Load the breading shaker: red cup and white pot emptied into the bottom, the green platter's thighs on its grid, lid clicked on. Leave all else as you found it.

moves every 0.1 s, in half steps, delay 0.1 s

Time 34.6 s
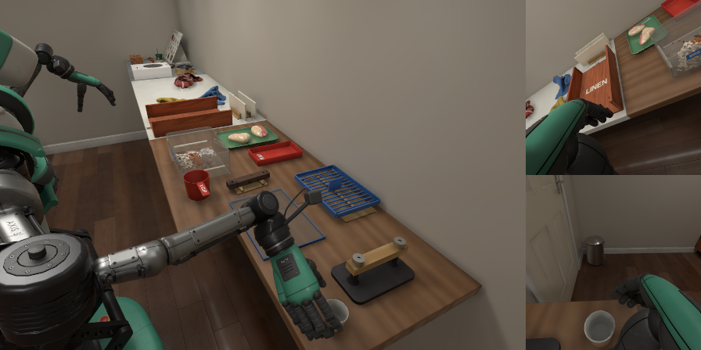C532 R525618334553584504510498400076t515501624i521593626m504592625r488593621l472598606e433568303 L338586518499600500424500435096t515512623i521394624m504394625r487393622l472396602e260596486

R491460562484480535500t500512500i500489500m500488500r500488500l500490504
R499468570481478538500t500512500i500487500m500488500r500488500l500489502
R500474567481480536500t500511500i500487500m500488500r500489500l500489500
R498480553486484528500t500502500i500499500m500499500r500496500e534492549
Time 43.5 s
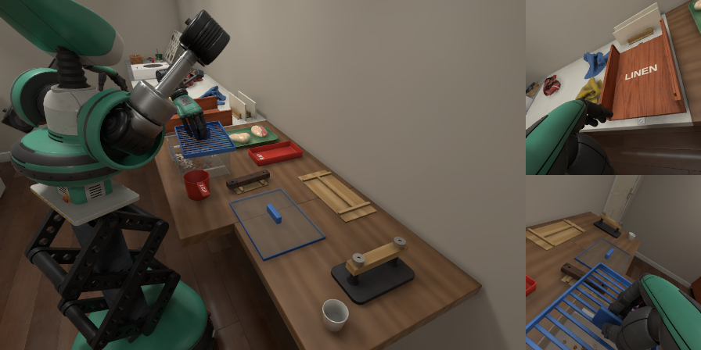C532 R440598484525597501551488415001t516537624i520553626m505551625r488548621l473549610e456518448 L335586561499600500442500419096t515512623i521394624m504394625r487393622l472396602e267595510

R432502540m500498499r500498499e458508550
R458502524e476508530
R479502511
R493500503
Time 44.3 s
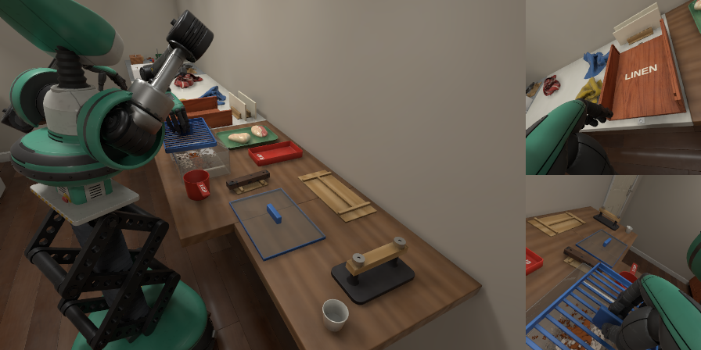C532 R427598491523597502551489415001t515537624i520553626m505551625r487548621l473549610e450519455 L335586561499600500442500419096t515512623i521394624m504394625r487393622l472396602e267595510

R525496507504492516500
R529498507503492518500
R525506507504494516500
R519514505502496510500
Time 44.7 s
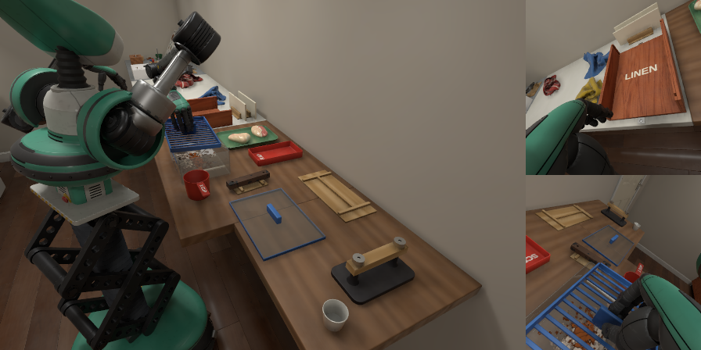C532 R432598493512599505556497417001t515537624i520553626m505551625r487548621l473549610e457521450 L335586561499600500442500419096t515512623i521394624m504394625r487393622l472396602e267595510

R513518501
R511518495
R514514492
R518508490
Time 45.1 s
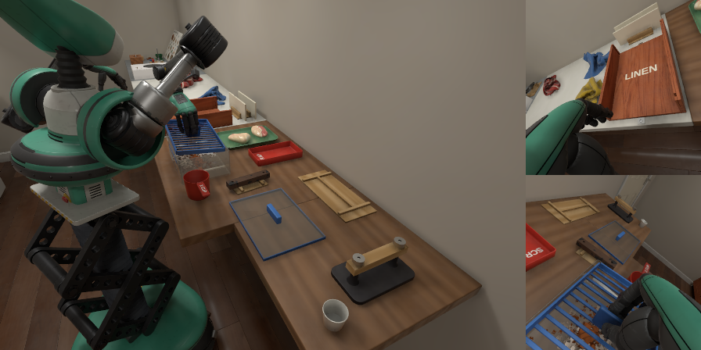C532 R434602493509599506557499418001t515537624i520553626m505551625r487548621l473549610e460522449 L335586561499600500442500419096t515512623i521394624m504394625r487393622l472396602e267595510

R514510492500500496500
R507518495498500490500
R497526499497500488500
R494526502496500486500
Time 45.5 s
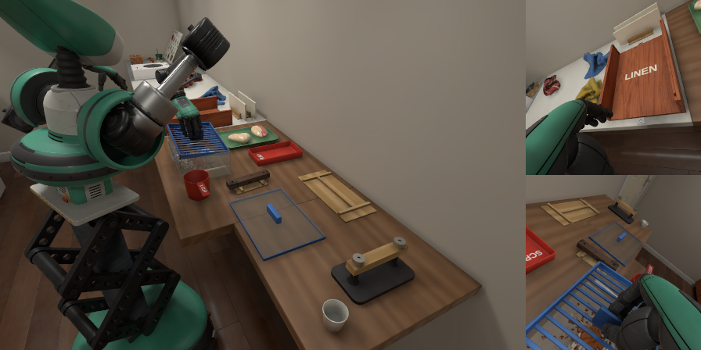C532 R437605491513599505557496418001t515537624i520553626m505551625r487548621l473549610e459523451 L335586561499600500442500419096t515512623i521394624m504394625r487393622l472396602e267595510

R494522502497500488500
R496518500499500492500
hold
R498502501
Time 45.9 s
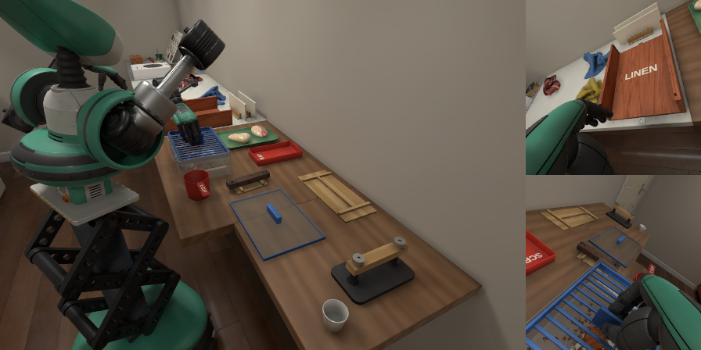C532 R436610491520598503557491418001t515537624i520553626m505551625r487548621l473549610e456524455 L335586561499600500442500419096t515512623i521394624m504394625r487393622l472396602e267595510

Re492494501
hold
hold
Rt500519492m500499499
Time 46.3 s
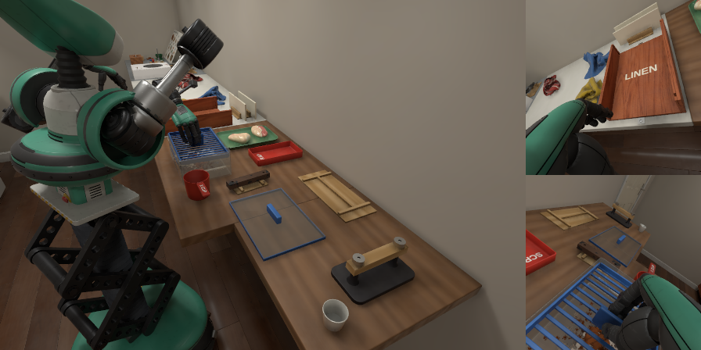C532 R436610492520598503557491418001t515537624i520553626m505551625r487548621l473549610e455524455 L335586561499600500442500419096t515512623i521394624m504394625r487393622l472396602e267595510

R499506498499500498500
R499518498498500496500
R498532501498500494500
R496542502498500494500
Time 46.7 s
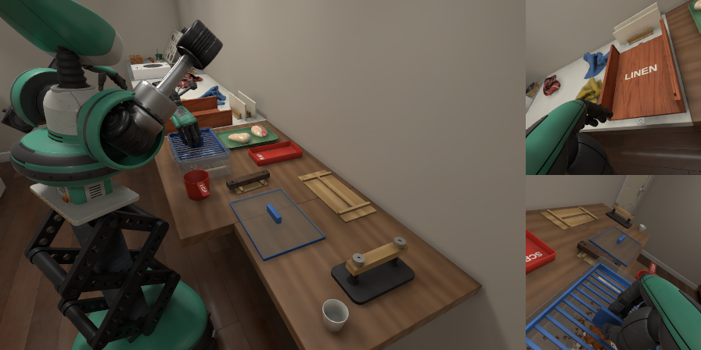C532 R436613492523597503556489418001t515537624i519553626m505552625r487548621l473549610e454525457 L335586561499600500442500419096t515512623i521394624m504394625r487393622l472396602e267595510

R496542502500500494500
R498528501
R498516501t500510497i500492497m500499500r500499499
Rt500499500i500499500m500499500r500499500
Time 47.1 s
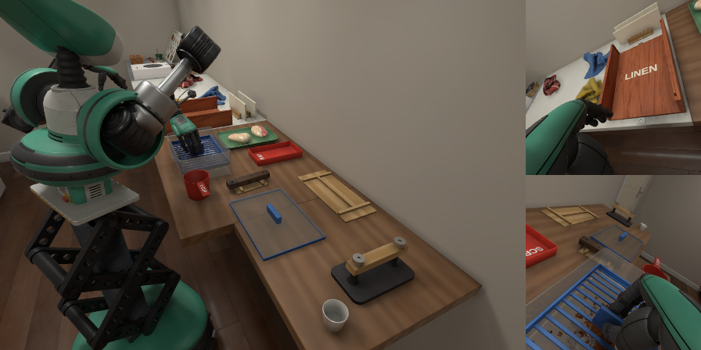C532 R435619492525597502556487418001t515537624i519553626m505552625r487549621l473549610e453529461 L335586561499600500442500419096t515512623i521394624m504394625r487393622l472396602e267595510

R499504498i500501500m500501500r500501500l500501500
Rt500499500i500501500m500502500r500502500l500502500
Rt500499500i500503500m500503500r500503500l500503500
R500500500t500498500m500503500r500503500l500504500
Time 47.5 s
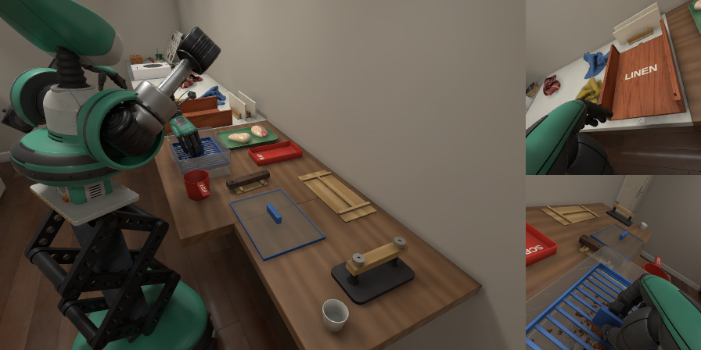C532 R435620492525597502556487418006t515534624i519555626m505554625r487551622l473551609e453529462 L335586561499600500442500419096t515512623i521394624m504394625r487393622l472396602e267595510

Rt500492500i500511499m500510500r500511500l500510500
Rt500491500i501511499m500512500r500516501l500516500
Rt500494500r500512500l500510500
Rt500499500r500507500l500507500
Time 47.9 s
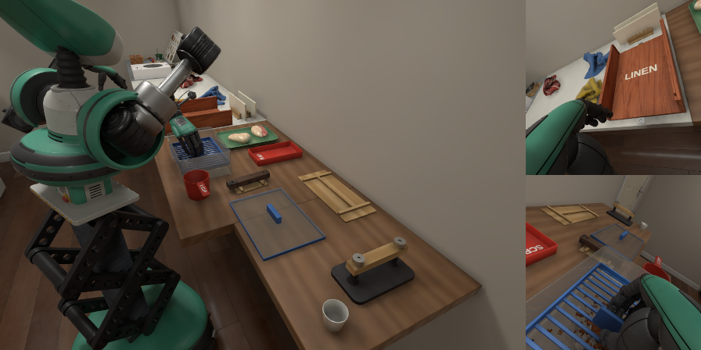C532 R435620492525597502556487418025t515526624i520566625m504566625r487565622l473565610e453529462 L335586561499600500442500419096t515512623i521394624m504394625r487393622l472396602e267595510

Rl500505500
R500490500
R500478500
R501456502498496501500
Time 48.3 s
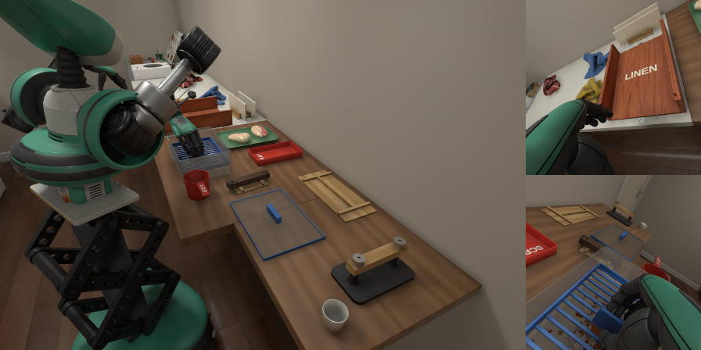C532 R435618492525597502556488418026t515527624i520567625m504567625r487568622l473570610e453528461 L335586561499600500442500419096t515512623i521394624m504394625r487393622l472396602e267595510

R504436505498490501500t500498500i501501500m500502500r500501500l500501500
R512428512494478502500t500493500i501507500m500507500r500507500l500507500
R519434525493462505500t500487500i500512500m500512500r501511500l500511500
R526444535490448507500t500484500i500516500m500516500r500515500l500515500e508478468
